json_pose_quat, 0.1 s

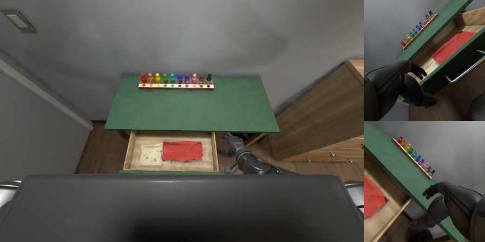R 304 -208 893, 23 3 -97, 96 13 23, 64, tips 12 1 105, 20 78 106, 5 77 106, -8 34 55, -18 33 50. L 134 173 819, 14 -1 -99, -99 2 -14, 54, tips 12 -6 104, 20 -73 106, 5 -73 105, -8 -34 55, -18 -33 50. Base. Head 0 62. Camera 114 0 1492, 47 0 -88, 0 -100 0
{"right": {"position": [0.304, -0.208, 0.893], "rotation": [0.076, 0.655, 0.746, 0.087], "gripper": 0.064, "thumb": [0.012, 0.001, 0.105], "index": [0.020, 0.078, 0.106], "middle": [0.005, 0.077, 0.106], "ring": [-0.008, 0.034, 0.055], "little": [-0.018, 0.033, 0.050]}, "left": {"position": [0.134, 0.173, 0.819], "rotation": [0.048, -0.697, 0.714, -0.051], "gripper": 0.054, "thumb": [0.012, -0.006, 0.104], "index": [0.020, -0.073, 0.106], "middle": [0.005, -0.073, 0.105], "ring": [-0.008, -0.034, 0.055], "little": [-0.018, -0.033, 0.050]}, "base": [0.000, 0.000, 0.000], "head": [0.002, 1.082]}

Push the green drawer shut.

{"right": {"position": [0.298, -0.229, 0.900], "rotation": [0.084, 0.654, 0.746, 0.094], "gripper": 0.075, "thumb": [0.012, -0.004, 0.105], "index": [0.020, 0.083, 0.106], "middle": [0.005, 0.083, 0.106]}, "left": {"position": [0.101, 0.180, 0.802], "rotation": [0.048, -0.699, 0.711, -0.051], "gripper": 0.062, "thumb": [0.013, -0.002, 0.104], "index": [0.020, -0.076, 0.106], "middle": [0.005, -0.077, 0.105], "little": [-0.018, -0.033, 0.049]}, "head": [0.001, 1.082]}
